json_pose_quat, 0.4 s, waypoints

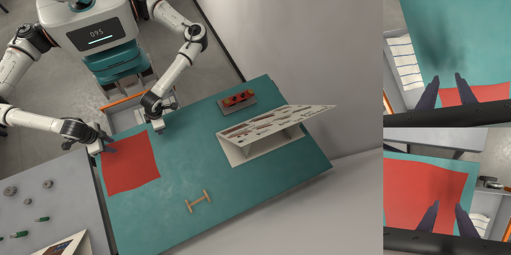R 490 -165 918, 0 9 -100, -100 4 0, 43. L 498 70 919, -1 -9 -100, 100 -3 -1, 43. Base. Camera 858 108 1758, -33 12 -94, 41 91 -2
{"right": {"position": [0.490, -0.165, 0.918], "rotation": [0.032, -0.694, 0.719, 0.034], "gripper": 0.043}, "left": {"position": [0.498, 0.070, 0.919], "rotation": [0.026, 0.718, 0.694, -0.035], "gripper": 0.043}, "base": [0.000, 0.000, 0.000]}

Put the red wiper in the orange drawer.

{"right": {"position": [0.568, -0.254, 0.924], "rotation": [0.034, -0.684, 0.728, 0.028], "gripper": 0.047}, "left": {"position": [0.583, -0.017, 0.925], "rotation": [0.032, 0.727, 0.685, -0.030], "gripper": 0.047}}
